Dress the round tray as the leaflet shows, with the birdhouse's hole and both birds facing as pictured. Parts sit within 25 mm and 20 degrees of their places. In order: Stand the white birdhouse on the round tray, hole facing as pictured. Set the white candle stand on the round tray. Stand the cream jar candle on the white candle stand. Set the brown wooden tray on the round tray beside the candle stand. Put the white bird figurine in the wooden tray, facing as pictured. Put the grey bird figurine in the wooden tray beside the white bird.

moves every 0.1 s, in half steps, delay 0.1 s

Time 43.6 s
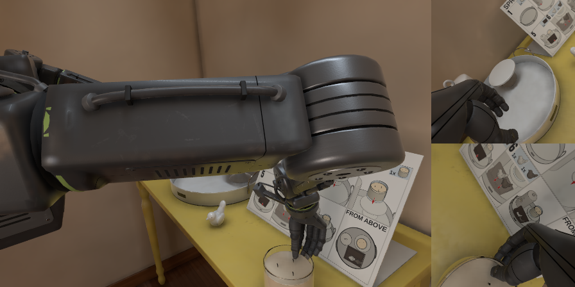C519 R532610377478594474560534573007t513528605i518547605m503548605r490542602l477544592e521519309 L442580487500600500406500465028t512481605i518440605m503441605r489440602l477438592e356502462

Ri500501500
Rt501512496i500495498m500498499
R500500497t503525489i499488495m500494498
R500488497t505536480i499482492m501490496
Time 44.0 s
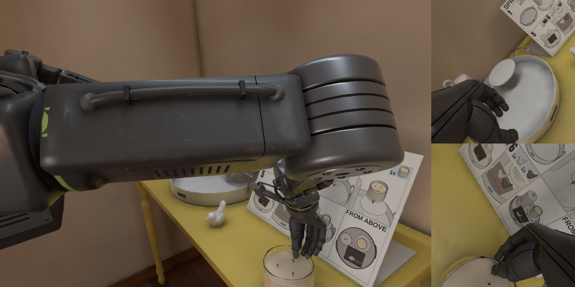C519 R532610377478594474560534572003t512531605i518546605m503547605r490542602l477544592e521519309 L442580487500600500406500465028t512481605i518440605m503441605r489440602l477438592e356502462

R500470497t506537478i499483492m501491496
R495444496t505534479i499482491m501490495
R488418493m500489494e500446479
R472406484t504532480m500487493 L495496496
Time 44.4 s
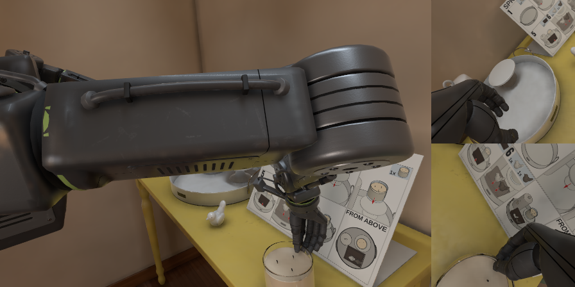C519 R531604377479594474560533573000t513536604i517545605m504548605r490542602l477544592e521515306 L443580487500600500406500465028t512481605i518440605m503441605r489440602l477438592e356502462

R461396475499500502500
R451398472
R449402468
R449410468
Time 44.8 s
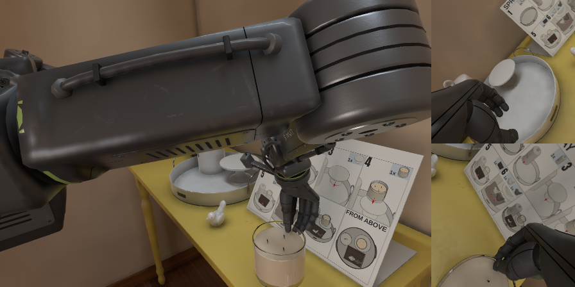C519 R525588373479595475560533573000t513536604i518545605m503547605r490542602l477544592e520505299 L443580487500600500406500465028t512481605i518440605m503441605r489440602l477438592e356502462

R452418470
R461432475
R470450483
R483468489
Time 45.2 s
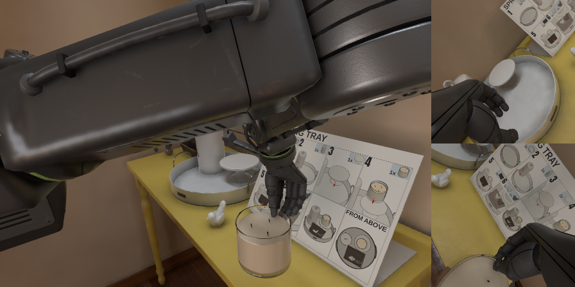C519 R518577369479595475560533573000t513536604i518545605m503547605r490542602l477544592e518499292 L443580487500600500406500465028t512481605i518440605m503441605r489440602l477438592e356502462

R491484495
R497492497
hold
Rt503532481
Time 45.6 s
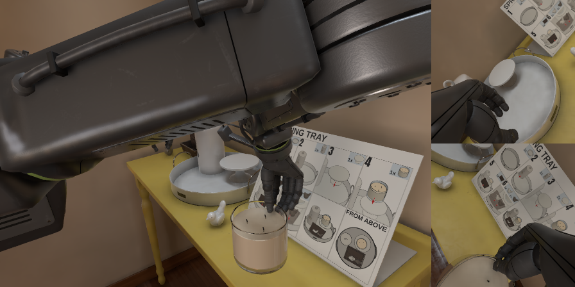C519 R517575369479594474560533573000t513536604i518545605m503547605r490542602l477544592e518498292 L443580487500600500406500465028t512481605i518440605m503441605r489440602l477438592e356502462

hold
B501502500
B503509500
B507518500
B512529500
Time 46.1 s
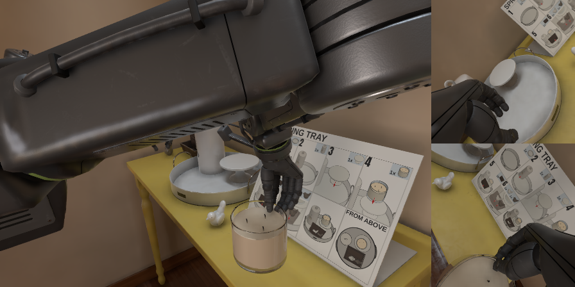C519 R517575371479594475560533573000t513536604i518545605m503547605r490542602l477544592e517498295 L442579489500600501406500465028t512481605i518440605m503441605r489440602l477438592e355502466

Rt502531481 B516538499
R496496507 B519546499
R496496505 B521553499
B524558500
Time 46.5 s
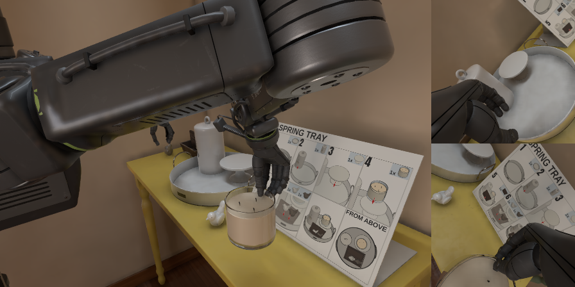C519 R514576391479594474560533573000t513536604i518545605m503547605r490542602l477544592e514498314 L440580509500600500406500465028t512481605i518440605m503441605r489440602l477438592e353502485

B525562499
R497494500497500503500 B526564499
Rt502531481m502487492 B526566499
B527565499
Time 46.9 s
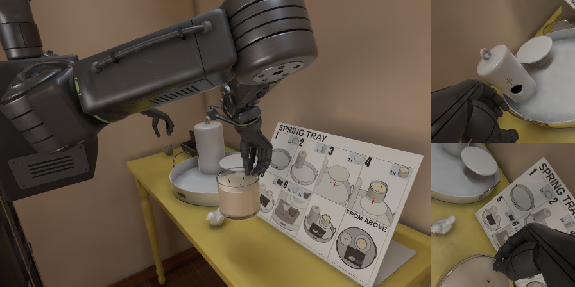C519 R510575418478594474560534572000t513536604i518545605m502547605r490542602l477544592e510498342 L436580537500600500406500465028t512481605i518440605m503441605r489440602l477438592e349502513

B526562499
B524557499
R499496494 B521552500
Rt501531481i498481490 B518545500
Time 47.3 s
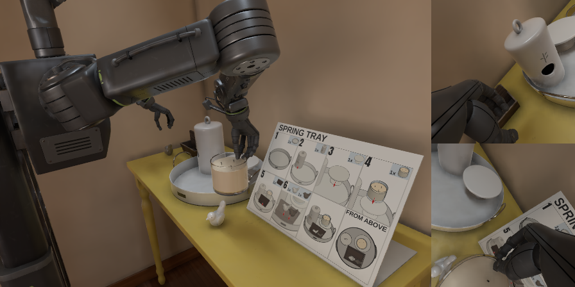C519 R506576444478594474560534572000t513536604i518545605m501546604r490542602l477544592e507498367 L433580563500600500406500466028t512481605i518440605m503441605r489440602l477438592e346502539

B515537500
B511528499
B507519499
hold
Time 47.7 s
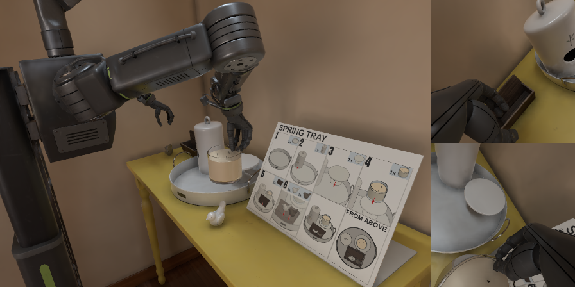C519 R504576458478594474560534572000t513536604i518544605m501546604r489542602l477544592e504498380 L431580576500600500406500466028t512481605i518440605m503441605r489440602l477438592e344502552

hold
Rt500530482
hold
hold
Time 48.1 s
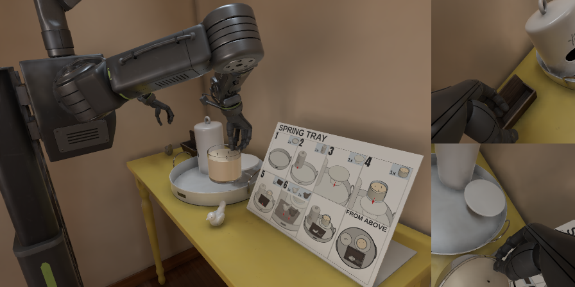C519 R504576456478594474560534572000t512536604i518544605m501546604r489542603l477544592e504498380 L431579575500600500406500466028t512481605i518440605m503441605r489440602l477438592e344502552

hold
hold
Rm504487492r500499499
hold
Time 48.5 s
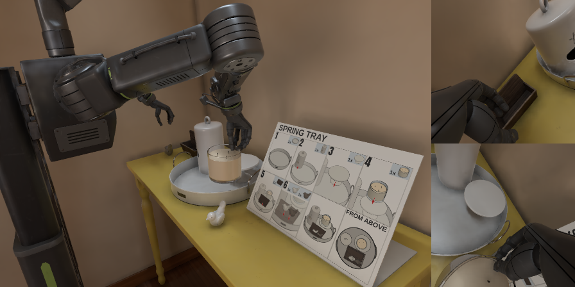C519 R504576458478594474560534572000t512536604i518544605m501546604r489542602l477544592e504498381 L431580576500600500406500466028t512481605i518440605m503441605r489440602l477438592e344502553

hold
Rr501495498
hold
hold
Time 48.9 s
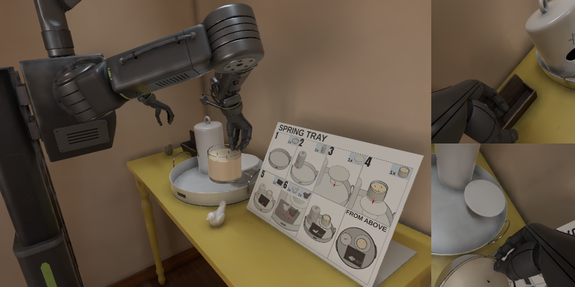C519 R504576457478594474560534572000t512536604i518544605m501546604r490541602l477544592e504498381 L431580576500600500406500466028t512481605i518440605m503441605r489440602l477438592e344502553

R503496513499506502500
R509498530499512502500
R518502556499522502500
R525506577496528502500
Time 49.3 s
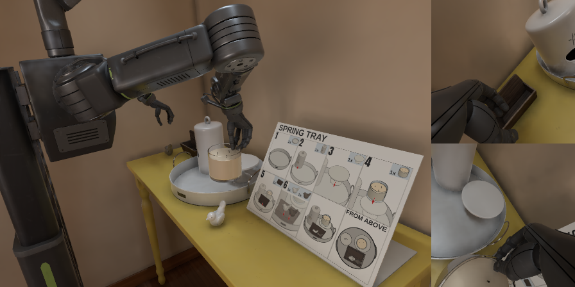C519 R506576462476594475564534569000t512536604i518544605m501545604r490541602l477544592e505499385 L431580576500600500406500466028t512481605i518440605m503441605r489440602l477438592e344502553

R531508598496536502500i498481489m503486492r500498499
R535510614496542502500
R538512624497546500500
R538512627497548500500m500489494r500499500
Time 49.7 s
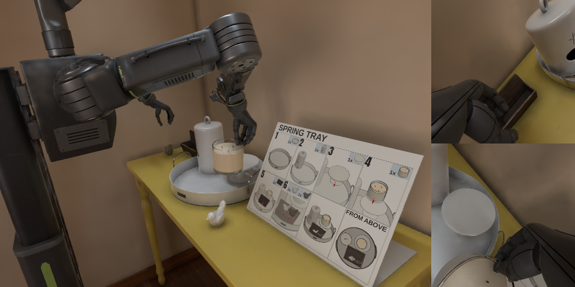C519 R511578480471593479577536552000t512534604i517543604m505546604r489540601l477544592e505501405 L431580576500600500406500466028t512481605i518440605m503441605r489440602l477438592e344502553

R539512625497548500500
R538510621499548502500t502532481i499482490r500501500
R535508609500542500500m502488493r500502501
R529506594500536500500
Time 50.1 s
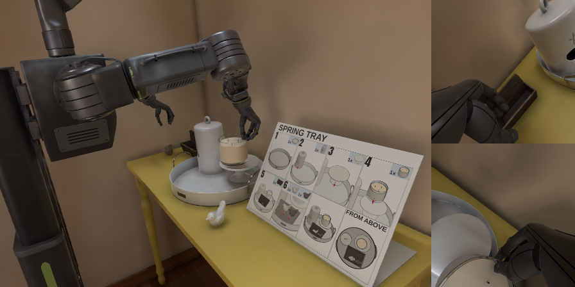C519 R518581501466593486588537529000t511534604i517544604m502545603r489541602l477544592e500508427 L431580576500600500406500466028t512481605i518440605m503441605r489440602l477438592e344502553

R521504569500528500500m503487493r501499499
R513500547500520500500m501488494r501497498
R508498525500512500500
hold
